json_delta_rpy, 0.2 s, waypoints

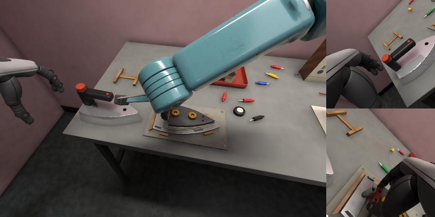R 496 -50 847, 1 -1 -100, 95 -32 1, 18, tips 16 24 124, 15 70 125, 6 45 63. L 480 244 938, 0 0 -100, -96 29 0, 84, tips 15 3 124, 24 -96 125, 7 -97 125. Base. Camera 212 -8 1205, 63 -7 -77, -10 -99 0

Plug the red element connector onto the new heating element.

{"right": {"position": {"x": 0.0, "y": 0.0, "z": -6.0}, "rotation": {"roll": 0.1, "pitch": 0.0, "yaw": 0.0}, "grip": 0.03, "thumb": {"thumb_x": 0.4, "thumb_y": 15.6, "thumb_z": -3.8}, "index": {"index_x": 2.3, "index_y": -14.6, "index_z": -3.5}, "middle": {"middle_x": 0.0, "middle_y": 0.1, "middle_z": 0.0}}, "left": {"position": {"x": -0.1, "y": 0.0, "z": 0.0}, "thumb": {"thumb_x": -0.1, "thumb_y": 0.7, "thumb_z": 0.1}, "index": {"index_x": 0.1, "index_y": 0.0, "index_z": 0.0}, "middle": {"middle_x": -0.1, "middle_y": -0.2, "middle_z": -0.4}}, "base": {"forward": -0.1, "left": -0.1, "turn_left": 0.0}}
